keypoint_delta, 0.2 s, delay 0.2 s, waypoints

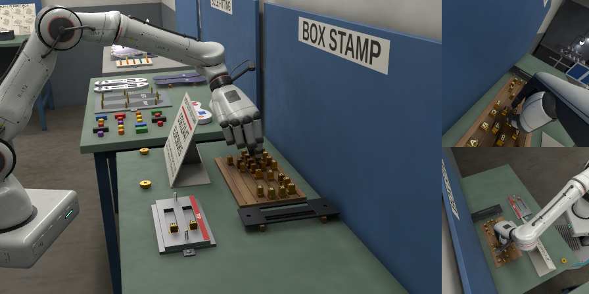R 73 493 1268, 21 98 1, 31 -6 -95, 6, tips 21 47 177, 23 86 178, 9 62 105, -14 57 94, -30 55 85. Base. Camera 563, -1 35 94, 100 4 0

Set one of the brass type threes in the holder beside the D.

R506502499499499504502499495t500498500i499502500m500500500r500500500l500501499 B500499500
